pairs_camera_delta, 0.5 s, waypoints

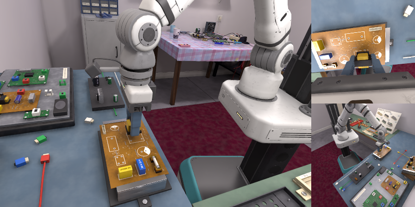R -57 54 464, -11 86 49, -32 -50 81, 39. Camera 358, 9 -86 -51

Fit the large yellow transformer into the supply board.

position x=+2 y=+7 z=-1 rotation rx=+0.3 ry=-0.8 rz=-1.1 grip=-10
